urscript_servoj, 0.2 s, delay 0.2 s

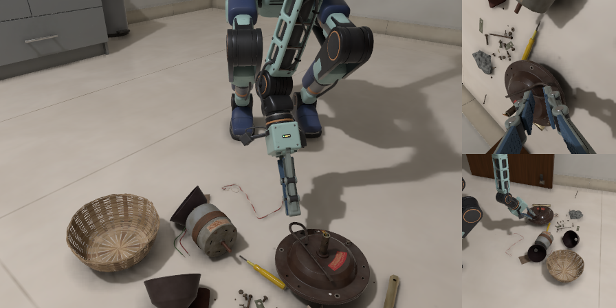R joints 2 101 -13 87 -20 -48 -68, 533 -74 116, 60 9 -79, -79 0 -61, 19. Torso joints 6. Camera 1139 -259 636, -85 7 -53, 8 100 0
servoj([0.0311, 1.7606, -0.2311, 1.5150, -0.3451, -0.8458, -1.1865])
rq_move(220)
set_torso([0.006])

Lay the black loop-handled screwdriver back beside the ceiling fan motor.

servoj([0.0621, 1.6941, -0.1453, 1.4868, -0.2823, -0.5999, -1.0388])
